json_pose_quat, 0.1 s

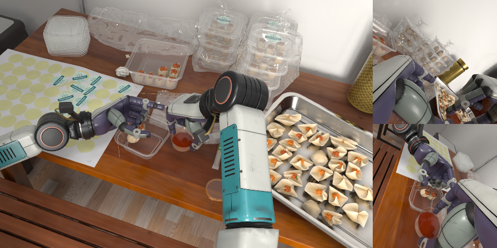R 555 -263 135, 0 0 -100, 39 92 0, 24, tips 15 13 122, 15 74 123, 7 32 73, -8 28 67, -16 30 58. L 575 -185 139, 0 -100 0, -100 0 0, 44, tips 15 -4 122, 15 -90 122, 6 -36 87, -9 -31 78, -19 -33 70. Camera 85 -396 733, 64 17 -75, 33 -94 7
{"right": {"position": [0.555, -0.263, 0.135], "rotation": [0.000, 0.198, 0.980, 0.002], "gripper": 0.024, "thumb": [0.015, 0.013, 0.122], "index": [0.015, 0.074, 0.123], "middle": [0.007, 0.032, 0.073], "ring": [-0.008, 0.028, 0.067], "little": [-0.016, 0.030, 0.058]}, "left": {"position": [0.575, -0.185, 0.139], "rotation": [0.498, 0.501, -0.501, 0.500], "gripper": 0.044, "thumb": [0.015, -0.004, 0.122], "index": [0.015, -0.090, 0.122], "middle": [0.006, -0.036, 0.087], "ring": [-0.009, -0.031, 0.078], "little": [-0.019, -0.033, 0.070]}}

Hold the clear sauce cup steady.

{"right": {"position": [0.570, -0.239, 0.149], "rotation": [0.000, 0.180, 0.984, 0.002], "gripper": 0.009, "thumb": [0.016, 0.028, 0.120], "index": [0.017, 0.061, 0.121], "middle": [0.007, 0.032, 0.071], "ring": [-0.008, 0.028, 0.065], "little": [-0.016, 0.031, 0.058]}, "left": {"gripper": 0.045, "thumb": [0.015, -0.003, 0.122], "index": [0.016, -0.091, 0.122], "little": [-0.018, -0.033, 0.071]}}
